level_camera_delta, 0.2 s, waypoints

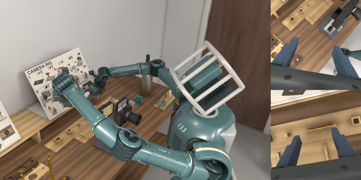R -206 959 1421, -34 91 22, 52 0 85, 58. L -219 678 962, 1 80 61, 100 1 -2, 66. Base. Camera 1120, 3 53 85, 100 -5 0

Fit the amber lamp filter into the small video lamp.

R495529507500500500500 L500500500500500500500 B500500500
